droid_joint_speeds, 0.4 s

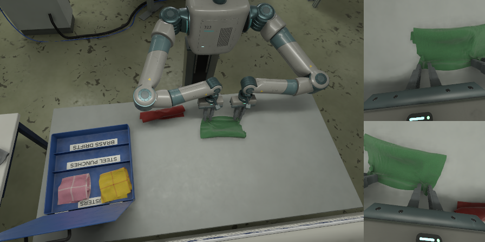R joints 79 25 -97 129 65 -90 105, 455 -60 901, 17 0 -99, 0 -100 0, 22. L joints 74 34 -91 132 63 -93 97, 464 117 902, 17 0 -99, 0 -100 0, 23. Torso joints 751. Base. Camera 1030 -316 2045, -45 8 -89, 11 99 4

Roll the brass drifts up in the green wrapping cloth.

[0.12, -0.01, 0.07, -0.01, 0.24, 0.00, -0.10, 0.77, 0.13, 0.03, 0.05, 0.03, 0.22, 0.00, -0.08, 0.80, 0.000, 0.000, 0.000, 0.000]
